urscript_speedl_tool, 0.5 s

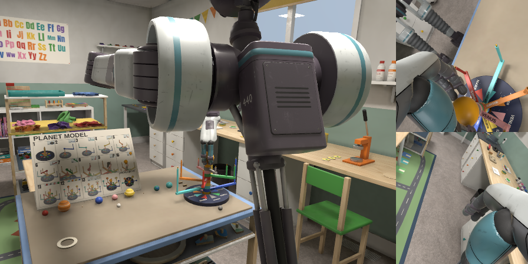R 279 184 1580, 0 100 1, -29 -1 96, 119, tips 21 -14 152, 30 130 154, 6 130 155. L 54 335 1171, 8 93 36, 3 -37 93, 58, tips 22 -19 153, 34 -97 154, 9 -97 155. Camera 536, 1 20 98, 100 -3 0

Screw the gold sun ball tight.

speedl(in_tool([0.000, 0.000, 0.000, 0.00, 0.00, 0.00]), a=5) # right
rq_move(0) # right
set_thumb([0.000, 0.000, 0.000]) # right
set_index([0.000, 0.000, 0.000]) # right
set_middle([0.000, 0.000, 0.000]) # right
speedl(in_tool([-0.011, 0.001, 0.001, -0.14, 0.75, -1.85]), a=5) # left
rq_move(132) # left
set_thumb([0.001, -0.002, 0.000]) # left
set_index([0.000, 0.000, 0.000]) # left
set_middle([0.000, 0.000, 0.000]) # left
